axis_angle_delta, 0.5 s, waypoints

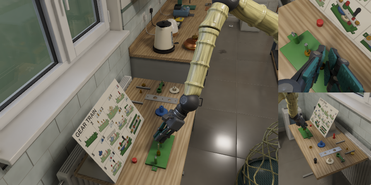R 833 125 86, 57 15 -80, 25 -97 0, 10. Camera 874 882 924, 5 -80 -60, -100 -1 -6

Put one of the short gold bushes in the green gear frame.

position: -0.1 0.0 -3.6; rotation: -0.62 0.50 -0.61 0.1; gripper: 0.0
